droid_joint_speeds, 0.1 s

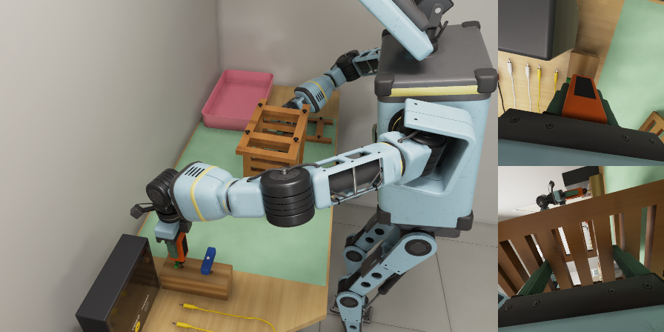R joints 63 46 -87 93 -5 44 -33, 398 -55 170, -4 100 0, 0 0 -100, 102. L joints 105 49 -115 65 -78 72 -162, 546 450 159, -1 1 -100, 9 -100 -1, 42. Torso joints 499. Base. Camera 163 1034 992, 23 -73 -64, -95 -30 0

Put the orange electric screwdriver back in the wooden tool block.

[0.00, 0.00, 0.00, 0.00, 0.00, 0.00, 0.00, 0.40, 0.00, 0.00, 0.00, 0.00, 0.00, 0.00, 0.00, 0.71, 0.000, 0.000, 0.000, 0.00]
